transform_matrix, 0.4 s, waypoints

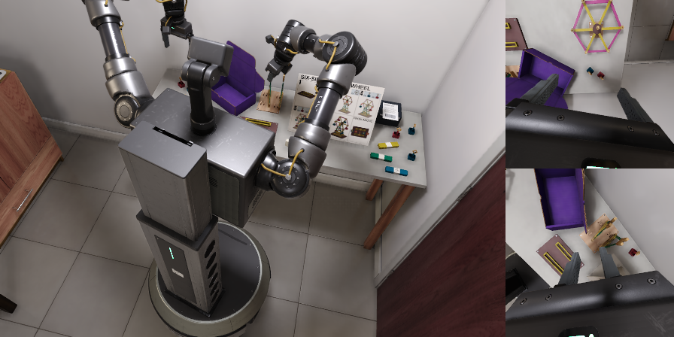R 593 34 221, 23 30 -93, 96 -21 17, 36. L 488 404 270, 0 0 -100, 0 100 0, 110. Base. Camera -501 -404 1174, 54 25 -80, 47 -88 5
right matrix: 0.144 0.964 0.225 0.593 0.930 -0.209 0.302 0.034 0.338 0.166 -0.926 0.221; gripper: 0.036
left matrix: -1.000 -0.001 0.000 0.488 -0.001 1.000 -0.001 0.404 0.000 -0.001 -1.000 0.270; gripper: 0.110
base: 0.000 0.000 0.000

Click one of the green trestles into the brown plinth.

right matrix: 0.595 0.719 0.358 0.631 0.672 -0.690 0.268 0.056 0.440 0.081 -0.894 0.213
left matrix: -1.000 0.000 0.000 0.487 0.000 1.000 -0.001 0.404 0.000 -0.001 -1.000 0.270
